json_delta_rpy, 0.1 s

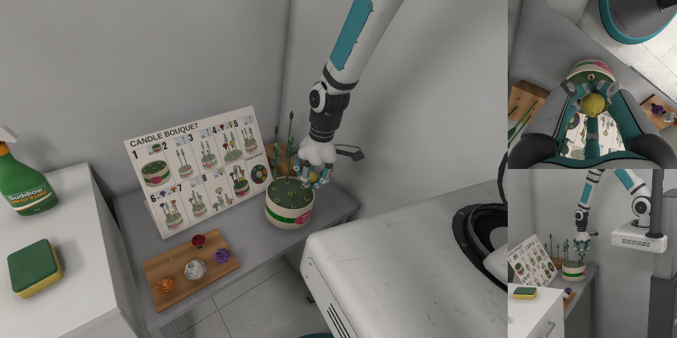R 468 -10 159, 0 0 -100, 11 99 0, 10, tips 0 -12 146, 11 -3 147, 7 10 147, -8 12 147, -13 -3 147. Camera 20 334 628, 73 -27 -62, -33 -94 2

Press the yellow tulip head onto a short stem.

{"arm": {"position": {"x": 0.2, "y": 0.0, "z": -1.9}, "grip": 0.00, "thumb": {"thumb_x": 0.0, "thumb_y": 1.0, "thumb_z": 0.0}, "index": {"index_x": -0.9, "index_y": 1.0, "index_z": -0.7}, "middle": {"middle_x": -1.0, "middle_y": -0.9, "middle_z": -0.1}, "ring": {"ring_x": 1.0, "ring_y": 0.2, "ring_z": 0.0}, "little": {"little_x": 1.1, "little_y": 0.0, "little_z": -1.0}}}
